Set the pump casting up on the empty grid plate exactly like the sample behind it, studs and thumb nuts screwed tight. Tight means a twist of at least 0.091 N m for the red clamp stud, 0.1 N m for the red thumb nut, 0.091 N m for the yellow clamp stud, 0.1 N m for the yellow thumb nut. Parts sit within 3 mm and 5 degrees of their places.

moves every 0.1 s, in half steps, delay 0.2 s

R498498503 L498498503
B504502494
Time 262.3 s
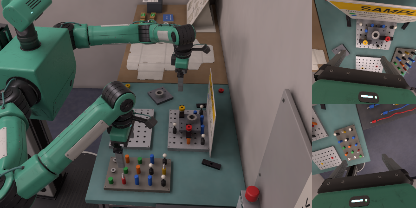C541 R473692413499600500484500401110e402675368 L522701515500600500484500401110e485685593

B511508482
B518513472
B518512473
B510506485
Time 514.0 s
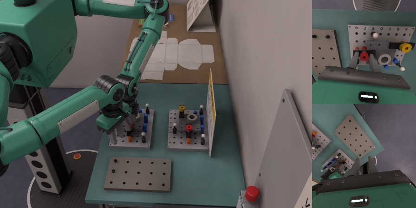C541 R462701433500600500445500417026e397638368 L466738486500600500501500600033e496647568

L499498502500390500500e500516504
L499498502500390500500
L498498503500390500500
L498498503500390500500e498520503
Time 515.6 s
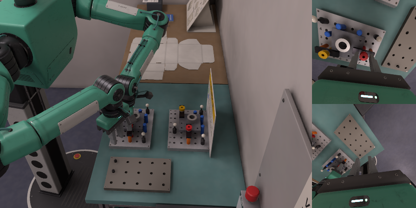C541 R462701433500600500445500417026e397639368 L466738486501600500525500403033e494666574

L499500502500436500500
L499498502498484499466
L498498503498542499500
L501498503498590499500
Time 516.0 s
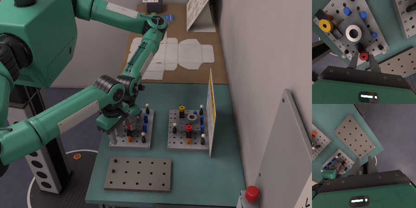C541 R462701433500600500445500417026e397639368 L466738486500600500567500426026e493670575

L502498501500610500500e509466489
L500498500500612500500
L500498500498614499500e506468490
L500498500498614499500
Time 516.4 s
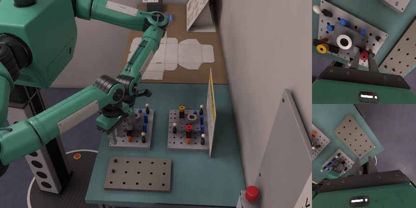C541 R462701434500600500445500417026e397639368 L466738487500600500497500400025e494665574

L500498500498614499500
L500498500498614499500e503474490
L498498499498612499500
L498498499497612501500e503470490
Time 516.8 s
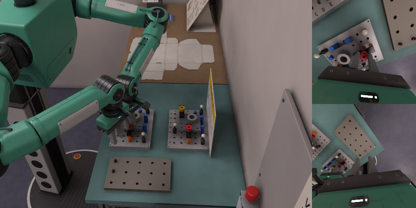C541 R462701434500600500445500417026e397639368 L466738487500600501422501438025e495659572

L498498499497614501500
L498498499497614501500
L497498498497614501500
L497498498497614501500e500480488
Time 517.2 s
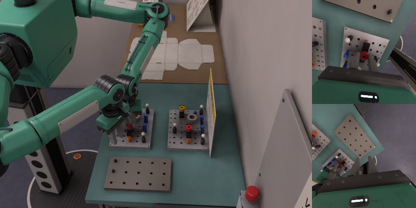C541 R462701433500600500445500417026e397639368 L467738487501600501402500519025e496653570

L497498498497614501500
L497498498497614501500
L496498500497614501500e498482487
L496498500497612501500
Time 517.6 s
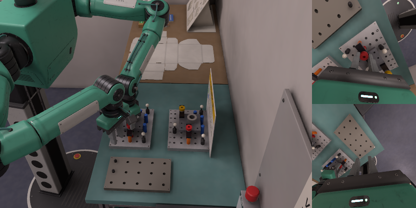C541 R462701434500600500445500417026e397639368 L467738487501600500451500587025e496649569

L496498500500612500500
L496498500500614500500e499486490
L495498501497614501500
L495498501497612501500e498488492
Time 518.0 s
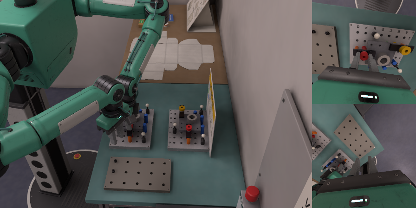C541 R462701433500600500445500417026e397639368 L467738486501600501535499594025e496645567

L495498501499612502500
L495498501499614502500
L496498502499614502500e500488493
L496498502499604502500
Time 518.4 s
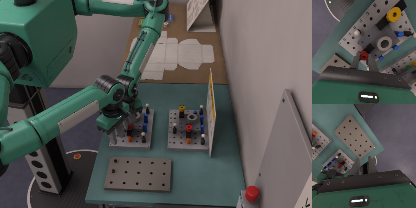C541 R462701433500600500445500417026e397638368 L467738486501600500594499534025e496642565

L496498502499564502500
L496498502499522502500
hold
hold
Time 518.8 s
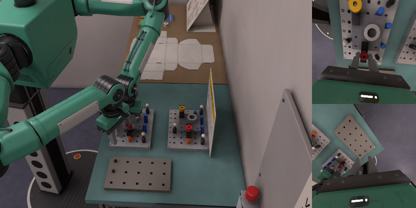C541 R462701433500600500445500417026e397639368 L467738486501600500599499484025e495640564

L496498502500452500510
L496498502500404500508e501512505
L498498503499388502500
L501500503499388502500e503514511
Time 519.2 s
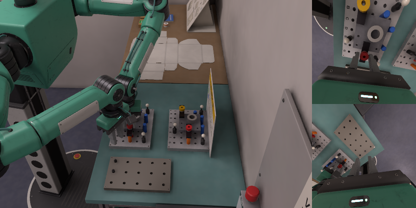C541 R462701433500600500445500417026e397639368 L466738486501600500598499520034e495641565

L501500503500388500500
L499498502502388501500
L496498502500388500500e500516504
L498498503500388500500
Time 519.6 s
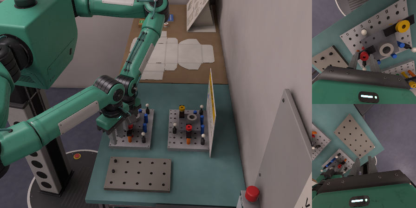C541 R462701433500600500445500417026e397640368 L466738486500600500548500588033e496645567

L499498502500388500500e500516504
L499500502500388500500
L499498502500390500500e500518507
L498498503500390500500
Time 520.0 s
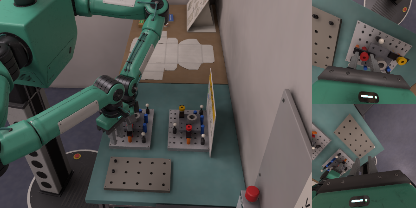C541 R462701434500600500445500417026e397639368 L466738486500600500465500594033e496648568

L498498503500388500500e499520506
L498498503500388500500
L499500502500388500500e498522503
L499500502500388500500
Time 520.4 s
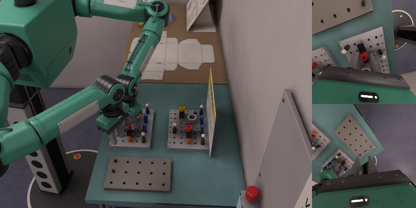C541 R462701433500600500445500417026e397639368 L466738486501600500406501534033e496652570

L499498502500388500500e499520506
L498498503500388500500
L498498503500390500500
L499498502499390502500e497526510
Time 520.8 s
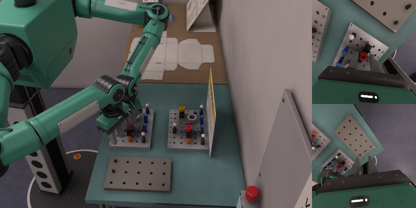C541 R462701433500600500445500417026e397639368 L466738486501600500413501450033e495657572

L499500502499388502500
L499498502500388500500e496524507
L498498503500388500500
L499498502500388500500
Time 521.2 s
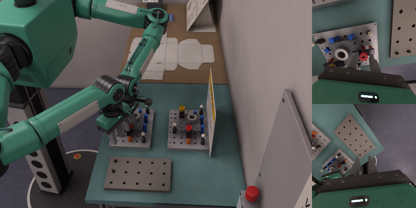C541 R462701433500600500445500417026e397639368 L466738486501600500481500402033e495663574

L499500502500388500500e492530505
L498500503500396500500
L498498503500434500500
L499498502500484500466
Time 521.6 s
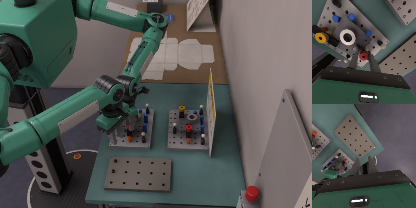C541 R462701433500600500445500417026e397639368 L466738486500600500560500420033e493670575

L499498502498544499500
L499498502498590499500e508468491
L500500500500610500500
L500500500500612500500
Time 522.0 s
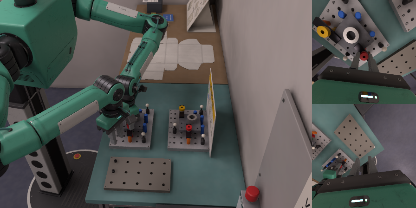C541 R462701434500600500445500417026e397639368 L466738487500600500539500408025e494667575

L500500500498612499500e505474491
L500500500498612499500
L500500500498614499500e505470491
L500500500498614499500
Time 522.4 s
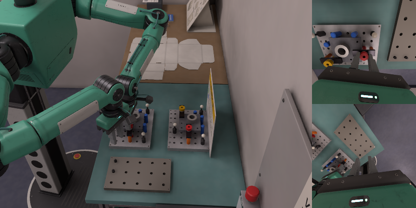C541 R462701434500600500445500417026e397639368 L466738487500600500455501411025e495661573

L498500499498612499500
L498500499498612499500e502478492
L498500499497612501500
L498500499497614501500e501480491
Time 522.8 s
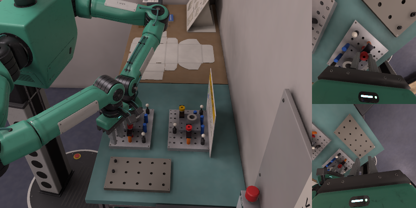C541 R462701434500600500445500417026e397639368 L466738487501600501403501476025e496655571

L498500499497614501500
L497500498497612501500e501480491
L497500498498612499500
L496500500498612499500
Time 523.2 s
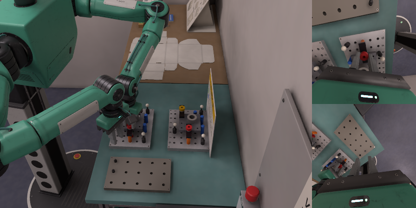C541 R462701434500600500445500417026e397639368 L467738487501600500419500559025e496650569

L496500500499614502500
L496500500499614502500e499484490
L496500500497612501500
L496500500498612499500
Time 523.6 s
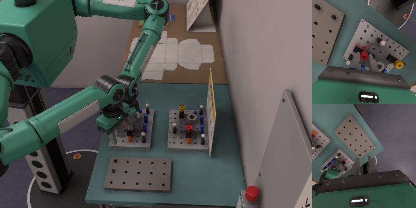C541 R462701433500600500445500417026e397639368 L467738487500600500493500600025e496647567

L496500500498612499500e500486493
L496500500497614501500
L495500501499614502500
L496500502499612502500e498490492
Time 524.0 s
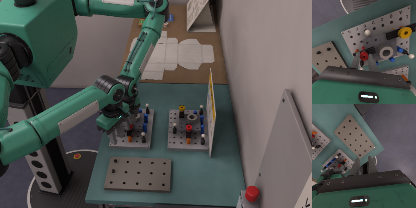C541 R462701433500600500445500417026e397639368 L467739486501600501571499570025e496643566

L496500502499612502500
L496500502499604502500
L496500502499564502500e501496498
L496500502499522502500
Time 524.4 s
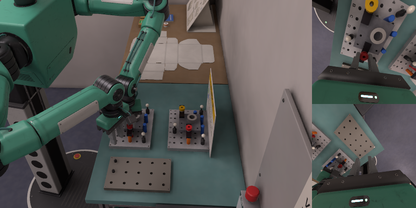C541 R462701433500600500445500417026e397639368 L467739486501600501600499494025e495641564

hold
hold
L496500502499452502510
L496500502499404502509e501512505
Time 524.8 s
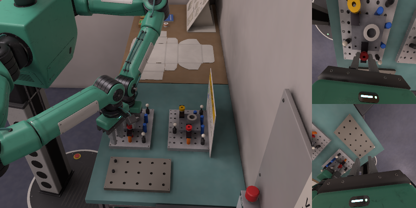C541 R462701433500600500445500417026e397639368 L467739486501600500599499484025e495640564

L497500501499388502500
L499498502500386500500
L498498503500388500500e502514508
L498498503500388500500
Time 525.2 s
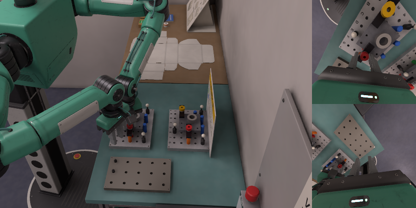C541 R462701433500600500445500417026e397639368 L466739486501600500581499559034e496643565

L499496502500388500500
L499498502500388500500e500518507
L499500502500388500500
L499500502500388500500e500516504
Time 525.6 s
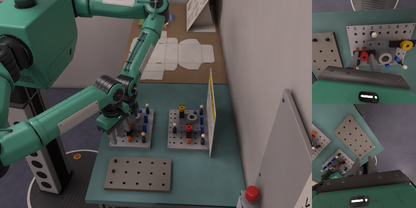C541 R462701433500600500445500417026e397639368 L466739486501600500507500600034e496646567

L498500503500390500500
L499498502500390500500e500516507
L499498502500388500500
L499498502500388500500
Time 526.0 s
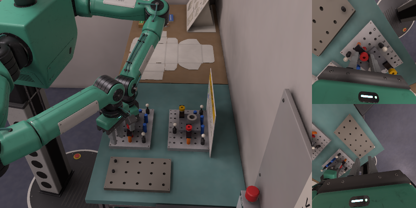C541 R462701433500600500445500417026e397639368 L466739486501600500429501571034e496650569

L498498503500388500500e499520509
L498498503500388500500
L498500503500388500500e499520509
L499500502499388502500
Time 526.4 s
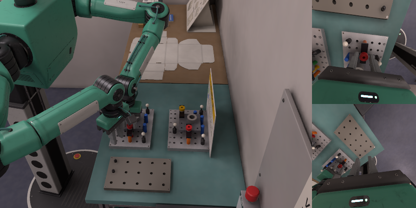C541 R462701433500600500445500417026e397639368 L466738486501600500400501492034e496654571

L499498502500388500500
L499498502500388500500e496526507
L498498503500390500500
L499498502500390500500e496524507
